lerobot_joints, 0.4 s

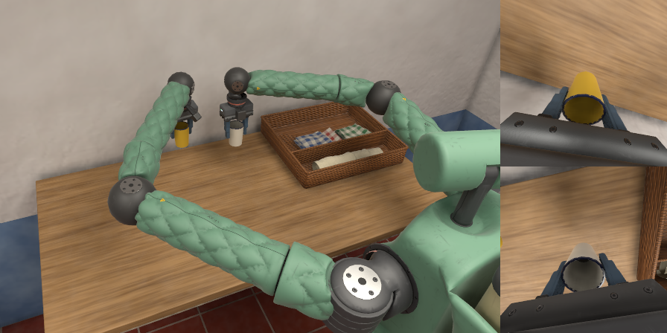R joints 96 14 -88 77 -85 94 66, 871 99 169, 0 1 -100, -5 -100 -1, 57. L joints 97 40 -90 79 87 -87 41, 961 277 170, 17 1 -98, -2 100 0, 56. Torso joints 535. Base. Camera -225 696 1019, 67 -40 -63, -49 -87 4
{"right_j1.pos": 96.1, "right_j2.pos": 13.7, "right_j3.pos": -87.8, "right_j4.pos": 76.7, "right_j5.pos": -85.3, "right_j6.pos": 94.0, "right_j7.pos": 66.1, "right_grip.pos": 52, "left_j1.pos": 96.9, "left_j2.pos": 39.9, "left_j3.pos": -90.0, "left_j4.pos": 79.5, "left_j5.pos": 87.2, "left_j6.pos": -87.5, "left_j7.pos": 40.9, "left_grip.pos": 51, "t1.pos": 534.9, "forward.pos": 0.0, "left.pos": 0.0, "turn_left.pos": 0.0}

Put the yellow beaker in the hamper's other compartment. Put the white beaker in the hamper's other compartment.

{"right_j1.pos": 96.2, "right_j2.pos": 21.5, "right_j3.pos": -87.7, "right_j4.pos": 79.1, "right_j5.pos": -85.4, "right_j6.pos": 94.8, "right_j7.pos": 61.7, "right_grip.pos": 49, "left_j1.pos": 96.8, "left_j2.pos": 33.0, "left_j3.pos": -89.5, "left_j4.pos": 78.3, "left_j5.pos": 87.1, "left_j6.pos": -88.0, "left_j7.pos": 44.8, "left_grip.pos": 49, "t1.pos": 538.0, "forward.pos": 0.0, "left.pos": 0.0, "turn_left.pos": 0.0}
